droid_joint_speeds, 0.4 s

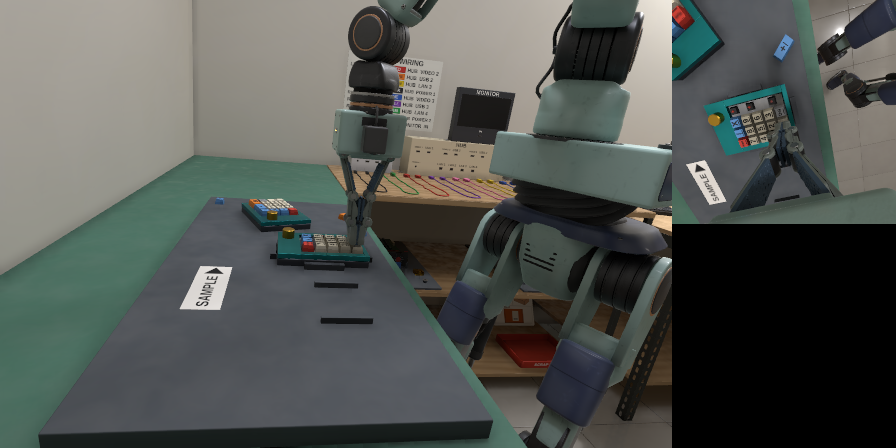R joints -24 44 -44 125 59 35 47, 404 -94 69, 1 1 -100, -92 39 0, 0. Torso joints 409. Camera 748 374 253, -52 -80 -29, -85 52 10

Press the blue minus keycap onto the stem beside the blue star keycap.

[0.24, 0.10, -0.15, -0.27, -0.14, 0.26, -0.09, 0.81, 0.001]
